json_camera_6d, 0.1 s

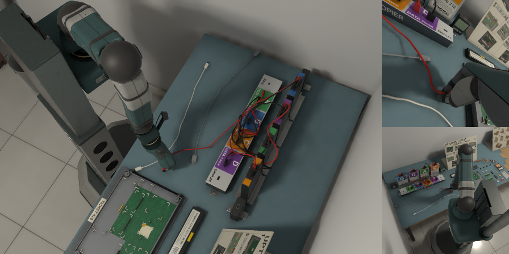R -86 125 1532, -5 29 95, 58 78 -21, 0, tips 8 45 123, 18 43 123, 6 45 63. Base. Camera 1431, -7 -44 -89
{"arm": {"position": [-0.086, 0.125, 1.532], "rotation": [0.812, -0.546, 0.207, 0.582, 0.785, -0.213], "gripper": 0.000, "thumb": [0.008, 0.045, 0.123], "index": [0.018, 0.043, 0.123], "middle": [0.006, 0.045, 0.063]}, "base": [0.000, 0.000, 0.000]}

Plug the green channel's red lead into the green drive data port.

{"arm": {"position": [-0.086, 0.124, 1.530], "rotation": [0.813, -0.544, 0.209, 0.581, 0.786, -0.213], "gripper": 0.000, "thumb": [0.015, 0.037, 0.124], "index": [0.016, 0.055, 0.126], "middle": [0.006, 0.043, 0.069]}, "base": [0.000, 0.000, 0.000]}
